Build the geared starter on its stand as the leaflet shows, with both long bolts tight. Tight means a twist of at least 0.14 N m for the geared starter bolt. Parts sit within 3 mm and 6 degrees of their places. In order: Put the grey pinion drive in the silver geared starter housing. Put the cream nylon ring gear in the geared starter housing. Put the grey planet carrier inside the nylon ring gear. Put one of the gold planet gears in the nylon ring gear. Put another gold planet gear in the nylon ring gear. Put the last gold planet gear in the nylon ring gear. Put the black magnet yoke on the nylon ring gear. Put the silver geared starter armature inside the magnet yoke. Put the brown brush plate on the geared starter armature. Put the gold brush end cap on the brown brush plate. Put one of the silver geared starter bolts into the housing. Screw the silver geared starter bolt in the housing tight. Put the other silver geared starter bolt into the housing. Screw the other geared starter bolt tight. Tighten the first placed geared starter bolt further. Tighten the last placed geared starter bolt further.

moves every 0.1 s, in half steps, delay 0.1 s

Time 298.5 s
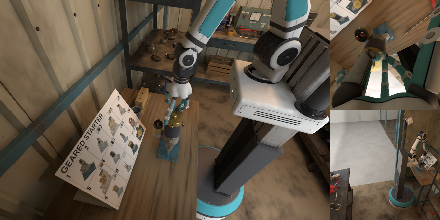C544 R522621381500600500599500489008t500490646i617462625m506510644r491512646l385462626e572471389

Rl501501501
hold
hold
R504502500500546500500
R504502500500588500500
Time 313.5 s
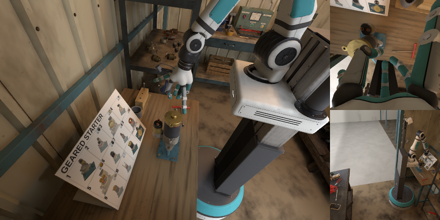C544 R518612392483599499579514559023t500480646i613464629m512516646r488516647l387463629e586466394

R477500570514468514500
R479500571517468515500
R479502571519468514500
R479502569519468514500
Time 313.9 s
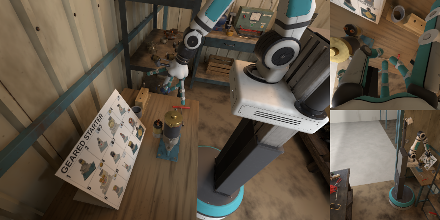C544 R512612407473596504560514579023t500480646i613464629m512516646r488516647l387463629e585466398

R479502569521470515500
R481502564521474513500
R488502544515482511500
R494500528509488507500
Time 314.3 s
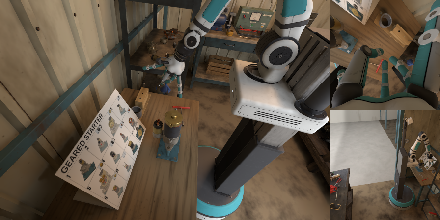C544 R507613421462592510540506591023t500480646i613464629m512516646r488516647l387463629e581467402

R498498522509494505500
R499496520509496505500
R499498518508496503500
R499500518508494503500
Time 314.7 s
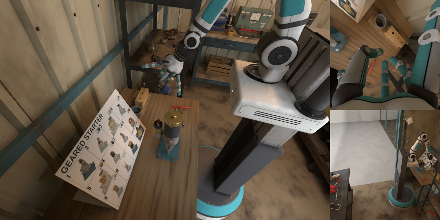C544 R505613426457589513534502594023t500480646i613464629m512516646r488516647l387463629e580468403

R498502516508494503500
R497500519509494505500
R491502532515488509500
R487504547522482512500
